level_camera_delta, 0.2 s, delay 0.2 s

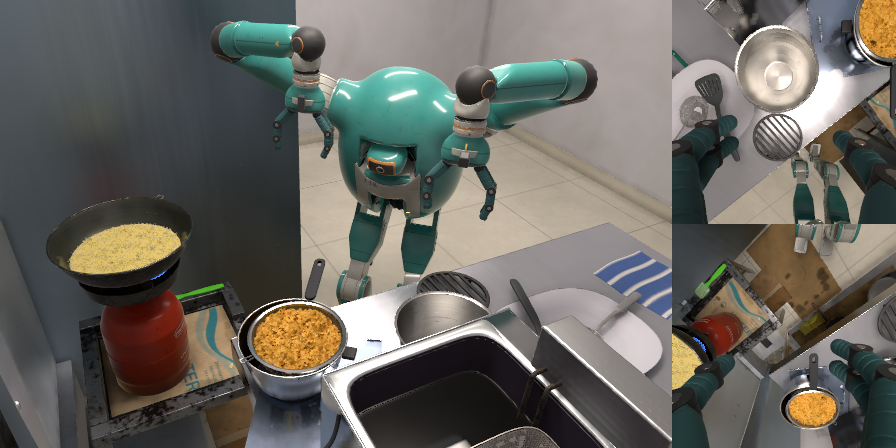R -68 529 1142, -7 100 -4, 98 6 -18, 94, tips 0 -58 146, 12 53 147, -12 53 147. L 250 545 911, -3 99 -16, -95 2 31, 94, tips 0 58 146, 12 -53 147, -12 -53 147. Camera 1641, 1 54 84, 100 -2 0

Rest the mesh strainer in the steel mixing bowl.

R466509483494469514473t500512500i500481500m500481500 L416537505469495509474t500489500i500517500m500517500
